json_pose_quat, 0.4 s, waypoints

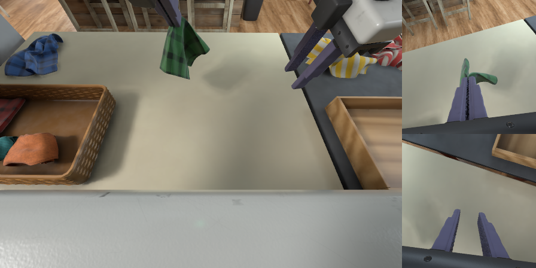R 426 -209 906, 21 0 -98, -96 -17 -20, 36. L 502 55 982, 66 -11 -75, -17 -98 0, 2. Base. Head 0 60. Camera 137 0 1144, 50 0 -87, 0 -100 0
{"right": {"position": [0.426, -0.209, 0.906], "rotation": [0.066, -0.759, 0.642, -0.082], "gripper": 0.036}, "left": {"position": [0.502, 0.055, 0.982], "rotation": [0.030, 0.931, -0.083, 0.355], "gripper": 0.002}, "base": [0.000, 0.000, 0.000], "head": [0.000, 1.046]}

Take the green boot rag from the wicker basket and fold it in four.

{"left": {"rotation": [0.031, 0.931, -0.084, 0.355], "gripper": 0.000}}
